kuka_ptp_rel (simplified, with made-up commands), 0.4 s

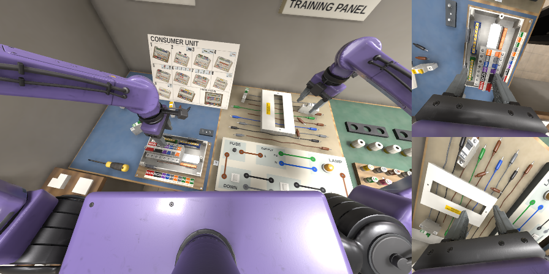R joints 116 75 65 97 -48 -110 -61, 486 -426 165, -2 0 -100, -88 -47 1, 57. L joints 163 21 27 136 -24 -52 143, 344 149 165, 0 -1 -100, -98 20 0, 57. Torso joints 775. Base. Head 0 64. Camera 112 -1 619, 44 0 -90, -1 -100 0

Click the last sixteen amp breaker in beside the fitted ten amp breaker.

R: PTP_REL {A1 -7.96, A2 -8.14, A3 2.95, A4 -23.58, A5 0.26, A6 3.45, A7 -39.07}
R: GRIP(59.8)
L: PTP_REL {A1 -0.02, A2 5.08, A3 -5.43, A4 -6.58, A5 0.18, A6 -6.88, A7 -6.03}
